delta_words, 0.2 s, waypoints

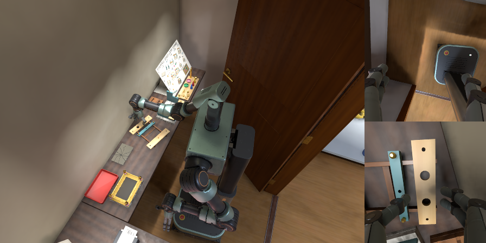R -301 1446 1049, 1 100 0, -75 1 66, 53, tips 0 -35 145, 12 35 147, -12 34 146. L -61 1506 373, -2 100 -9, 23 9 97, 126, tips 0 75 145, 12 -74 147, -12 -74 147. Base. Camera 1513, 1 81 59, 100 -1 0

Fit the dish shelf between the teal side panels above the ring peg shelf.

R down 9 tipleft 1 close 1t500500500i500500500m500501500 L right 0 tipleft 1 B500500500
